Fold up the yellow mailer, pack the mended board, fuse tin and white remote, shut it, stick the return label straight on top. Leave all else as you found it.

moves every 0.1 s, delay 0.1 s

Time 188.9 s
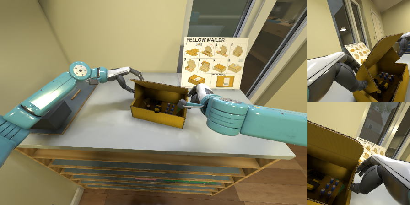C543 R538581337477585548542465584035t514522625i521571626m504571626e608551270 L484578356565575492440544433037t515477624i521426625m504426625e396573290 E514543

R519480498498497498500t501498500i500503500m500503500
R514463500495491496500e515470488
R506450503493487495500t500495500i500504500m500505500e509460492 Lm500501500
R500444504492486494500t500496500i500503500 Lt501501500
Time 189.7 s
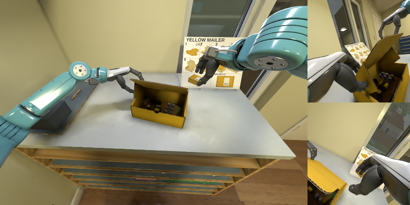C543 R540551338478594527513475596046t515516625i521577626m504578626e610530267 L484578356565575492440544433039t514479624i521425626m504426625e396573290 E514543

R448498518493488495500e454488527
R445501518493489495500t500496500i500505500m500505500e449490525
R449503515495490495500t500497500e450494521
R455506509496491496500t500496500i500503500m500504500e457497515
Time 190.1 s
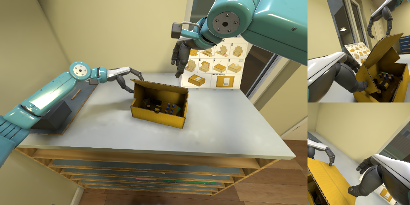C543 R519548345482598512494486599055t515512625i521582626m504582626e590524279 L484578356565575492440544433039t514480624i521425626m504426625e396573290 E514543

R468511499497494498500e474499508
R482517488e494505503
R492522481502499500500
R495526478503500501500
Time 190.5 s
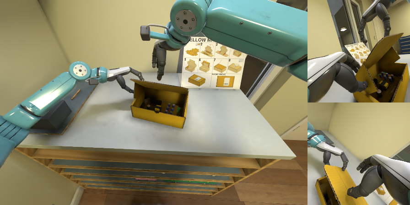C543 R504553344485599506484492598062t515508625i521585626m504586626e579524283 L484578356565575492440544433039t514480624i521425626m504426625e396573290 E514543

R495529478504500501500 L499497505i499500500
R495532480504500501500 L496490515500500501500
R495534482504500501500 L501492528500502503500i500501500
R496535485504500500500 L512502539500506506500t501493499i500506499m500503499
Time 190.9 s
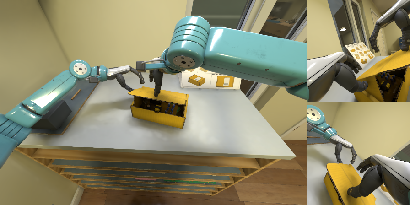C543 R502564336484598512484486598061t515509625i521585626m504586626e583530283 L483576359565576491440544433039t515480624i521426626m504427625e397572292 E514543

R497534488504500500500e503517501 L520510544501508507500t500498500i500503500m500502500
R498531491505500501500t500498500e504516500 L522512542501507507500t500496500i500505500m500505500
R499528493506500501500 L522512537501507508500t500498501i500504501
R500526494511500502500t500497500 L529514524501507509500i500505500m500505500
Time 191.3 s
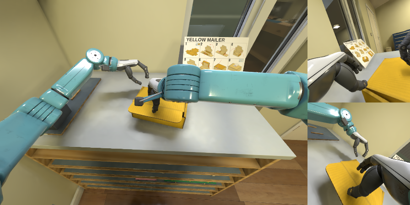C543 R501578330483597518485479597061t515509625i521585626m504586626e585537283 L489579376557581485430538439033t515477624i521430625m504429625e417568306 E514543

R501526496515500502500t500497499 L538518510502508509500t500495500i500506500m500505500
R502523500516500503500 L544521496502508509500i500506500m500505500
R503519504513500502500 L544521486501507508500t500495500i500505500m500505500
R501501503502500500500e501499500 L533519483501504505500t500496500m500504500
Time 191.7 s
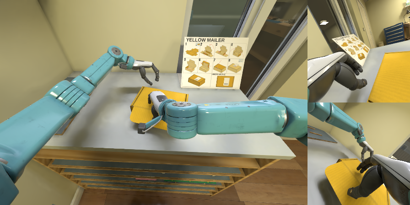C543 R501588330480591536486461591062t515508624i521585626m504586626e587547282 L504587381545587480419530449022t515473624i521436626m504435625e439560314 E514543

R499479501491500498500e496475503 L520515484501502502500t500496500m500503500
R499460505487500497500e496462502 L508508490t500499500i500502500m500501500
R500452507487501498500t499498501i500503500m500502500e496460500 L502503496500500500500t500494498i500505498m500502499
R500455502491505498500t500493501i500509500m500508500 Lt501489496i500509497m500504498
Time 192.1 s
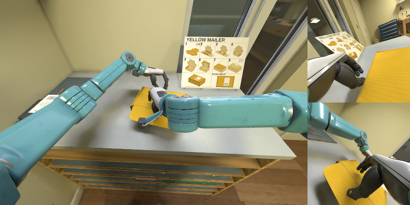C543 R501581330482594530485467593065t515506624i521585626m504586626e587540282 L514593374539590479416526453014t515468624i521440626m504439625e442565313 E514543

R498462494496510497500t500500501i500503500m500502500 Lt501488496i500508497m500505498
R496472488501513497500t500496500i500506500m500506500
R496482487504514497500t500493500i500508500m500509500
R498491491503509498500t500488499i500513499m500513499 Lt500509503i500494502m500496502
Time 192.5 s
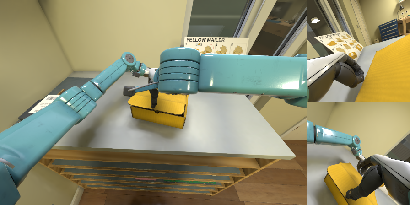C543 R501565329488596525496475597073t515503625i521591626m504590626e581528283 L514593374539590479416526453000t516458621i521447623m504444623e441565313 E514543

Rt500490499 Li500493502
Lt500508503
Rm500502500
hold
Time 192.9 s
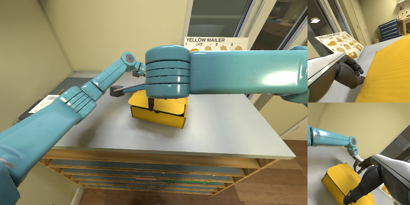C543 R500563327492596528503472596096t515490624i522603625m504603625e577526284 L514593374539590479416526453010t516466624i521441625m504440625e441565313 E514543

hold
L500500501
hold
L500500501
hold
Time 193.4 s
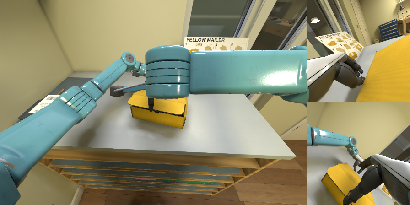C543 R500563327492596528503472596096t515490624i522604625m504604625e577526284 L514593375539590479416526453012t516467624i521440625m504440625e441565313 E514543

hold
hold
R500511501502500499500t500499500i500501500m500501500
R501522503503499499500e500510502
R502527506504499500500t500498499i500502499m500503500e501513502
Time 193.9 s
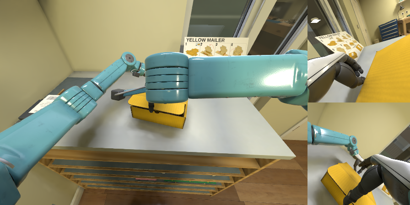C543 R500566327493595529503471596096t515489623i522605625m504604625e577527284 L514593375539589479416526453012t516467624i521440625m504440625e442564313 E514543

R503524509505500500500m500502500e503513502
R504518513506500500500e503511501
R505512517506500500500
R507509520506500500500
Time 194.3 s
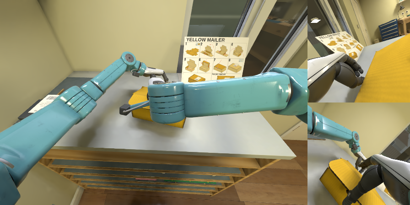C543 R501575331492593536502464593096t515483621i521602625m504606625e578532285 L513593375539590479416526453010t513465624i521440625m504440625e442565313 E514543

R507509522506500500500t500508503
R508509523506500500500t499511504i500504499 Lt504503501
R507508521506500500500t499511504i500501500m500497500 Lt505504501
R507506518503500500500t499511504i500499500m500498500e501504500
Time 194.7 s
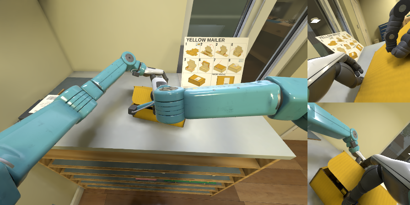C543 R504578340492590543502457590096t516484621i521603625m504606625e579536284 L513593375539589479416526453009t512464623i521440625m504440625e442564313 E514543

R506504516500501500500t499511504i500495502m500497501e501500500 Lt505505502
R505503514498501500500e501500500 Lt505505502
R504503512497500500500t500508502i500498500m500498500e500501500
R503502508494500500500t500506502m500498500e499499500 Lt505503501
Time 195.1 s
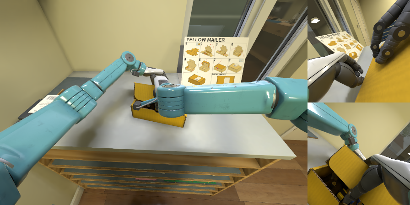C543 R506580346493590543502457590093t515493624i521599626m504603626e580536284 L513593375539590479416526453012t514467625i521440625m504440625e442564313 E514543

R502502504490501501500t500506501e498496500
R501502501488502501500i500499500m500498500
R500502500488502500500
R500503498488501500500
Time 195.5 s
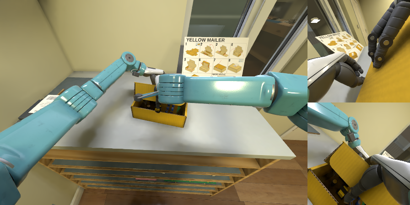C543 R507582347493595530504470595090t515495625i521599626m504601626e579536285 L513593375539590479416526453012t516468625i521440625m504440625e442564313 E514543

R499505496487500501500t500503501i499495501
R499509494485501501500 Lt503501500
R498510493484502501500
R497509490485502501500
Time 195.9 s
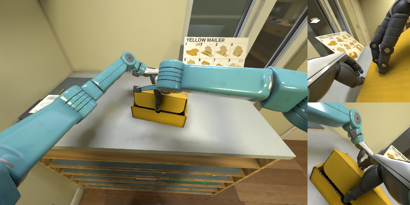C543 R506583344492599512505488599090t516495625i521600626m504601625e577535285 L513593375539590479416526453012t516467625i521440625m504440625e442564313 E514543

R496508487487501501500t500505501i500496501m500498500
R496510487487501501500t500505501 Lt500501499
R496510490486501501500t500505501i500497501m500495501 Lt499500499
R498509493490501501500t500505500i500497500 Lt498499499
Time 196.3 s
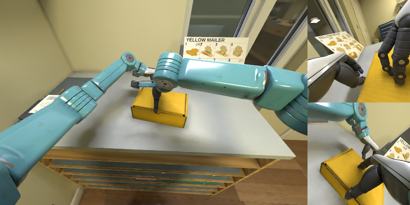C543 R505586340491599496508505600085t516500626i521596627m504604624e575536286 L514593375539590479416526453013t518468624i521440625m504440625e442564313 E514543

R498506496495500501500t500505500i500497500m500494501
R499506497t500504500i500497500 Lt498499500
Rt500505500i500497500m500492501
R499504498t500505500i500496500m500491501 L500499501
R499496498t500506500i500496500m500490501e498493500 L500489502
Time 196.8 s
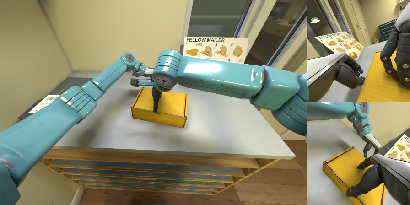C543 R504586339490599492508509599076t516506626i521592627m504604624e574537286 L514593375539590479416526453012t516467624i521440625m504440625e442565313 E514543

R500486497497500501500t500506499i500496500m500489501e500489499 L498478503i500499500m500499500
R505479498500500504500t500507499i500494500m500493501 L492471502499499501500
R511480498503501506500t500506499m500495500 L484471501498497503500t500502500i500498500m500498500
R515487498505501508500t499489499i500505499m500498500 L469479499496493506500e471490500
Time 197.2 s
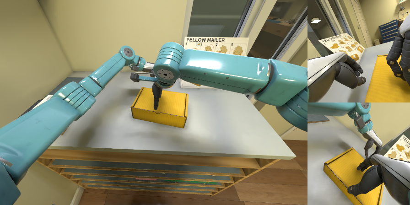C543 R505582338488599490508511599061t516514626i521586627m504593625e575534285 L512585375539590479416525452012t515467624i521440625m504439625e441561314 E514543

R516493498506501509500t500495499i500503499m500497500 L456490495495491508500t500503500i500497500m500498500e459495496
R516497497506501509500t500491499m500497500 L449496493494490509500
R516497497506502509500t500498499i500501499 L448497492493490510500t500503500i500497500m500497500
R517498497506502509500t500501500i500497500m500495500 L449497493493490510500m500498500
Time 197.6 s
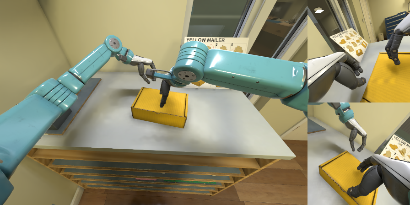C543 R511578337476597499509503600064t515509625i521588626m504589625e588535282 L495580374532592477420513441017t515469624i521437625m504437625e426558312 E514543

R517498498506501509500t500504500i500496500m500495500 L449497493494490510500t500503500i500498500m500497500
R516497498506501509500t500505500i500495500m500495500 L449497493494490509500
R516497498506501509500i500494500m500495500 L449497493494489509500t500503500i500498500m500497500
R516498498506501509500t500504500m500495500 L449497493493489510500m500498500
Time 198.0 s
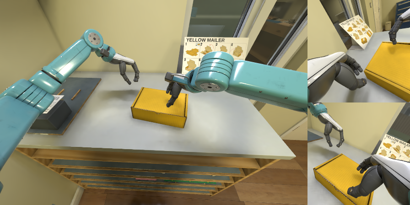C543 R518576337463593508511495599058t515511625i521584626m504584625e599540276 L473578370523594473430496429022t515472624i521435625m504434625e412556308 E514543

R517498498506501509500t500506500i500493500m500495500 L449497493493490510500t500502500i500497500m500498500
R517498497506501509500t500504500m500495500e522510482 L449497494494490510500e479487489
R516498497506501509500t500506500i500495500m500495500e522510481 L449497494494490510500t500503500i500497500m500497500
R516498498506502509500i500495500m500495500e520512481 L449497493494490509500m500498500
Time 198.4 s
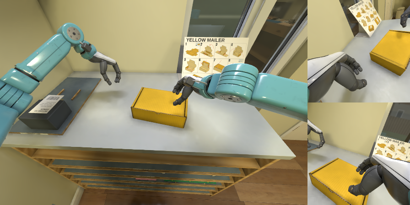C543 R524575336451586517514488598047t516516625i521577626m504578625e609545269 L450577367514593467444480420027t515474624i521432625m504432625e402551303 E514543

R516498498506502509500t500506500i500494500m500493500e518513481 L449497493493489509500t500503500i500498500m500497500
R516498498507501509500t500509500i500494500m500495500 L448497493493489510500i500498500
R515499498506501508500t500504500i500494500m500495500 L449497493494490510500t500503500i500497500m500497500
R509500499504501505500t499504500i500495500m500495500 L449497494494490510500m500498500
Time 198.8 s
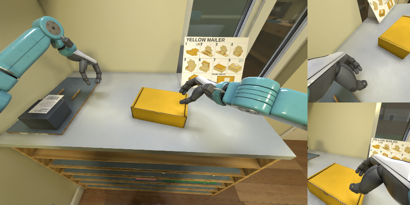C543 R531573335441576526518481597034t516522625i521571626m504571625e617550261 L428575363508591460461466415033t515477624i521430625m504429625e395547298 E514543

R503500500t500502499i500497499m500498499 L448498494494490510500t500503500i500497500m500498500
Rt500512497i500493498m500496499 L448498494494490510500
Rt500501500i500499500m500499500 L449498493494490510500t500502500i500498500m500498500
Rt500508498i500494499m500497499 L451499493494490510500m500498500
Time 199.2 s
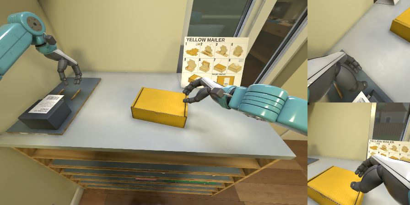C543 R533573335438573529519478596023t515528624i521565625m504567625e620552258 L406574360502588452479454414038t515480624i521426625m504427625e392544296 E514543

Rt500496501i500503501m500500501 L455504493494491509500
L471513495495494506500
Rm500501501 L488520497496498503500
L497515499
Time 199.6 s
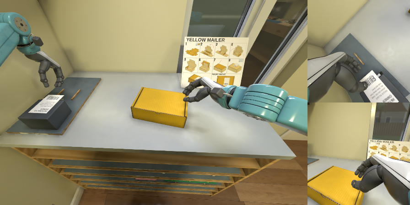C543 R533573335438573529519478596020t515530624i521564625m504566625e619552258 L388576357499584445496445416041t515481624i521425625m504425625e392542296 E514543

L500506499
hold
hold
L501510499498500500500
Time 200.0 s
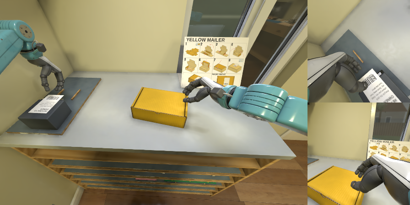C543 R533573335438573529519478596023t515528624i521566625m504566625e619552258 L387580356498582443497443418041t515481624i521425625m504425625e392543295 E514543

L501519496495500501500t501496500i500502500m500502500
L500518489492500501500t501498500e500504500
L500511484489500500500i500501500m500501500e501500500
R500500499 L500504485490500500500t500495500i500503500m500502500
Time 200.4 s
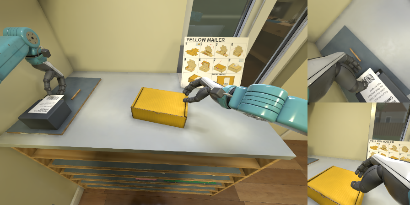C543 R533573335438573529519478596023t515528624i521566625m504566625e619552258 L387585354497578438497438422037t515479624i521426625m504426625e392545295 E514543

L500501490492500500500t500497500i500504500m500505500
L500499496
L500498501t500495500i500506500m500507500
L500497503t500492500i500504500m500505500
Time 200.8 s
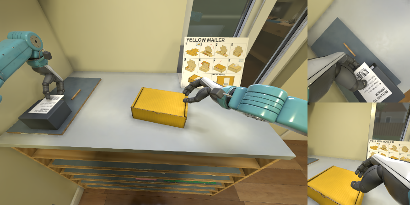C543 R533573335438573529519478596023t515528624i521566625m504566625e619552258 L387586349498571430497429429030t515476624i521430625m504430625e393545296 E514543

L500497503t500490500i500506500m500507500
L500498503
L500498503t500498500i500504500m500505500
L500497503t500498500i500504500m500505500
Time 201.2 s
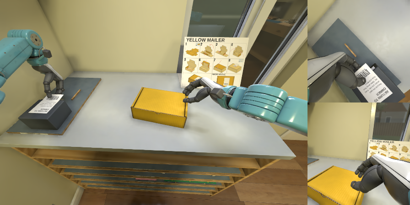C543 R533573335438573529519478596023t515528624i521566625m504566625e619552258 L387585350498571429497429429015t515467624i521436625m504437625e395544298 E514543

L500497502t500498500i500504500m500505500
L500499501i500504500m500506499
L500500501t500497500i500505500m500506499
Lt499497500i500505500m500505500
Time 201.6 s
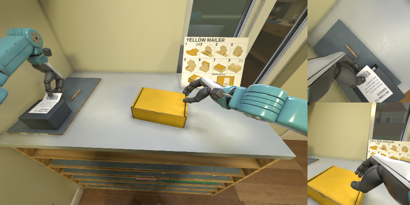C543 R533573335438573529519478596023t515528624i521566625m504566625e619552258 L387584351498571430497429429008t516465624i521441625m504443625e396543299 E514543

L500499500t499497500i500505500m500504500
L500492497t500497500i500505500
L500485493t500496500i500505500m500502500
L500480491502500500500t500497499i500502499m500502499
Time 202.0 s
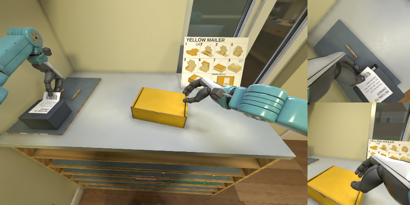C543 R533573335438573529519478596023t515528624i521566625m504566625e619552258 L387583351498571429497429429000t515462624i521446626m504448625e396543299 E514543

L499478490t501493497i500504497m500503498
L499476489503500500500t501488495i499506496m500505497
L499473488505500500500e484490485
L499470486506500500500e483487482
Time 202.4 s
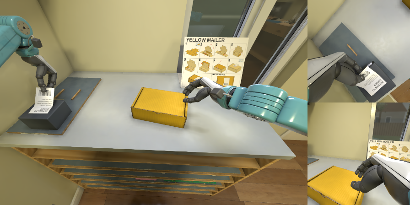C543 R533573335438573529519478596023t515528624i521566625m504566625e619552258 L387574347497573432497432427000t515460623i521448624m504449625e390541294 E514543

L499469485506500499500e484484482
L500472486506500499500e486485483
L499477488505500499500e489488485
L499486493e494493492
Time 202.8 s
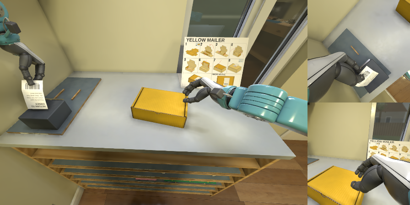C543 R533573335438573529519478596023t515528624i521566625m504566625e619552258 L387562341497579439497439421000t515459623i520448624m503449625e384535286 E514543

L500495498501500500500e498498497
hold
hold
B501500499
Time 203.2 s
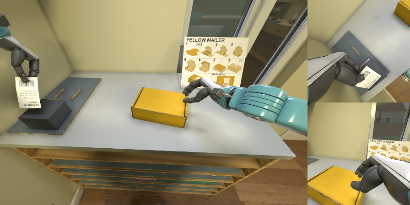C543 R533573335438573529519478596023t515528624i521566625m504566625e619552258 L387558339497581442497442419000t515459623i520448624m503449625e382534284 E514543

B507502489
B517504473
L501501502499500500500 B524505461
B524505461
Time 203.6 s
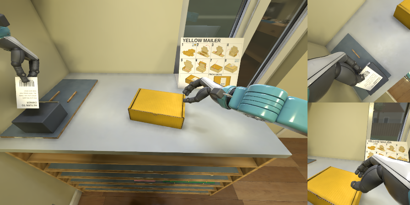C543 R533573335438573529519478596023t515528624i521566625m504566625e620552259 L387558340498581442497442419000t515459623i520448624m503449625e383534285 E514543

L500500500 B516503473
hold
hold
hold
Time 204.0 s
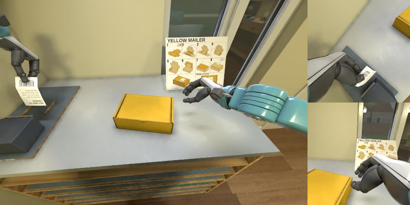C544 R533573335438573529519478596023t515528624i521566625m504566625e619552257 L387558339498581441497441420000t515459623i520448624m503449625e382533284 E514543

hold
hold
hold
hold
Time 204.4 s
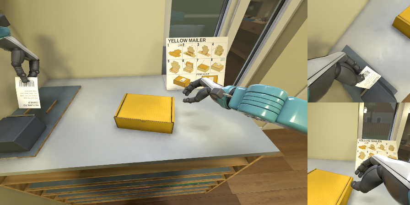C543 R533573335438573529519478596023t515528624i521566625m504566625e619552258 L387558339498581441497441419000t515459623i520448624m503449625e382533284 E514543

hold
R492501497501498500500t500501500i500499500m500499500 L512500500
R484502494502497499500t500503500i500498500 L525501500499501500500
R479503492503496499500t501512497i500492498m500495498 L539501501
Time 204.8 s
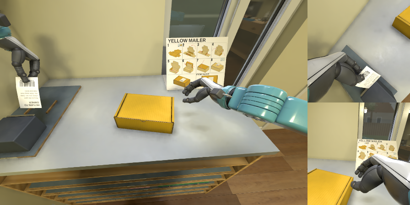C543 R532573335438573529518478596023t515528624i521566625m504566625e619553258 L388558339498581441497441419000t515459623i520448624m503449625e382534284 E514543

R477504491503496499500t500503500i500496500m500496500 L548501501498501500500e507497509
R476504490503495499500t500503500i500498500m500498500 L552501501498501500500t500491497i500506498
R475503490503495499500t500506499i500496499m500497500 L553501501499501500500
R477503492503496499500t499500501i500499500m500498500 L553502501499501500500e514493516
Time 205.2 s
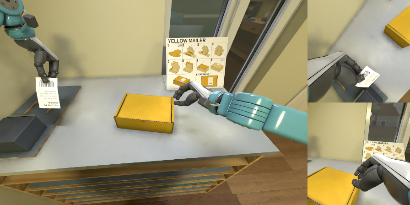C543 R522575331437572528512473596013t516534623i521561625m504562625e615556262 L407559340496579439495439421000t515459623i520448624m503449625e386533288 E514543

R481503493503496499500t500503499i500497499m500498499 L553502500498501500500e516488515
R489502496t501510496i500492497m500495498 L553501500498501499500e518488516
Rt500499500i500501500m500500501 L553501500498501499500e522490518
R500500500t500506499i500498500m500498500e501500500 L553501501498501500500e525488518
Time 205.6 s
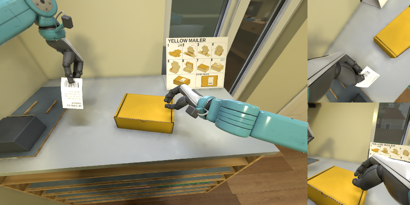C543 R515576328437572527507470595004t516538622i521557624m504559624e611558265 L430559340495578438494437422000t515460623i521448624m503449625e393529295 E514543

Rt501510497i500495499m500497499e500496501 L553501501e528488518
Rt499495502i500503501m500501500 L552501501499501500500e530492518
Ri500504502m500502501 L552502501499501499500e533494518
L553502501498501499500
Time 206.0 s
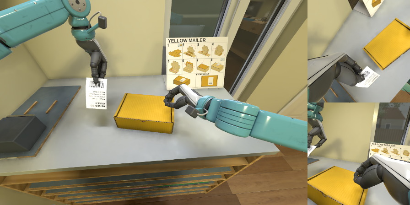C543 R514576328437572527507470595000t516544621i521555624m504556624e612557265 L453559340493576436493436424000t515460623i521448624m503449625e405525303 E514543

R500500500 L553501501498501500500
L551503500498501500500
L548505500498501500500
L543508499498501500500
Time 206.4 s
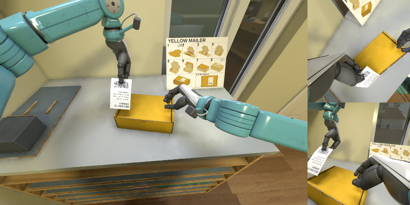C543 R514576328437572527507470595009t515535624i521559626m504559625e611558265 L475560341492574434492433426000t515460623i521448624m503449625e421523310 E514543

L537512498497501500500
L529516499497500500500e526504505
L521519501498500500500
L512520505499500500500
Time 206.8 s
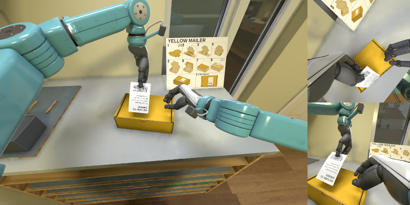C543 R514576328437572527507470595009t515535624i521559626m504559625e611558265 L491565340491571430491430429000t515460623i521448624m503449625e435525314 E514543

L504520508
L501518510
L501516509
L501510506
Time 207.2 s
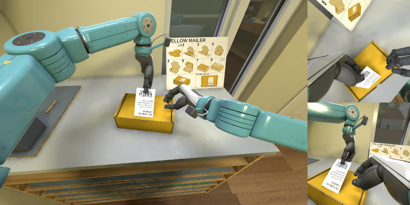C543 R514576328437572527507470595009t515535624i521559626m504559625e612557265 L494573343491570430491429430000t515460623i521448624m503449625e440529315 E514543

hold
Lt500490496i500505498m501505497
hold
hold
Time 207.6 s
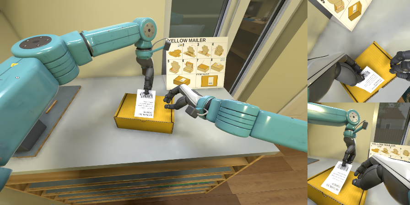C543 R514576328437572527507470595009t515535624i521559626m504559625e612557265 L495576345491570430491429430000t515460623i521448624m504449625e441530315 E514543

L500500500
L500500499
R500500499
hold
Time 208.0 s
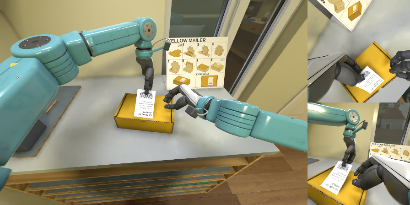C543 R514576328437572527507470595009t515535624i521559626m504559625e612557265 L495576345491571430491429430000t515460623i521448625m504449624e441530315 E514543

hold
hold
L500499500
L500499500500499500500
L501506504
